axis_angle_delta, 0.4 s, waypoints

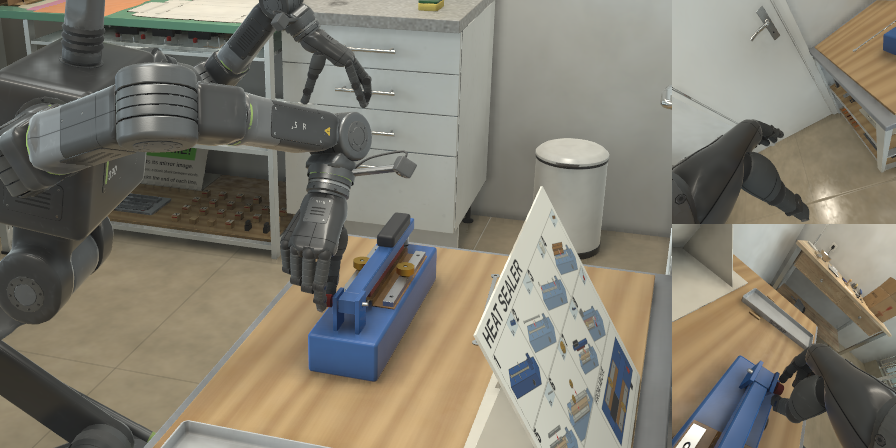R 496 -266 116, 0 0 -100, -16 -99 0, 10, tips 16 29 124, 16 64 125, 6 44 75, -10 41 66, -21 40 60. L 386 428 195, 0 0 -100, -100 0 0, 96, tips 15 12 123, 21 -106 124, 4 -106 125, -13 -107 122, -28 -104 102. Base. Camera 736 -1506 753, -16 91 -39, 98 17 -1

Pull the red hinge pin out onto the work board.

right position: 0.1 0.0 0.0; gripper: 0.5; thumb: -0.1 0.3 0.0; index: 0.0 -0.6 0.0; middle: 0.0 0.0 0.0; ring: 0.0 0.0 -0.1; little: 0.0 0.0 0.0
left position: 0.0 0.0 0.0; rotation: 0.96 -0.28 -0.02 0.1
base: 0.0 0.0 0.0
